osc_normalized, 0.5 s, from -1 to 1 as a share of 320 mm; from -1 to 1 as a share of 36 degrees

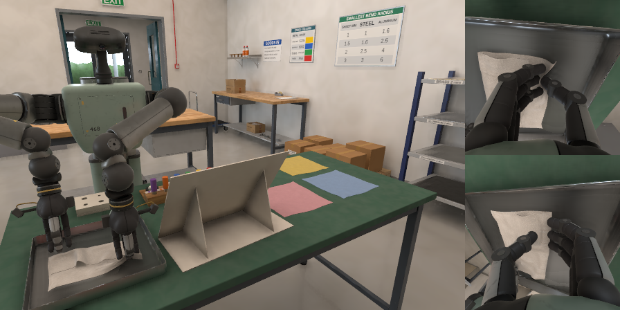R 517 -172 41, 35 5 -93, -92 -13 -36, 16, tips 0 -18 145, 23 17 147, 0 16 147, -23 16 147. L 625 11 33, 0 0 -100, 99 13 0, 0, tips 0 6 143, 23 -4 145, 0 -11 147, -23 -4 145. Base. Camera 1372 21 537, -88 36 -30, 38 92 0

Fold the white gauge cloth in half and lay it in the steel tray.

[-0.009, 0.002, 0.071, -0.001, 0.090, 0.003, 0.60, 0.000, -0.003, 0.000, 0.000, 0.004, 0.000, 0.000, 0.002, 0.000, 0.000, 0.003, 0.000, 0.000, 0.000, 0.000, 0.000, 0.000, 0.000, 1.00, 0.000, 0.000, 0.000, 0.000, 0.000, 0.000, 0.000, 0.000, 0.000, 0.000, 0.000, 0.000, 0.000, 0.000, 0.000]
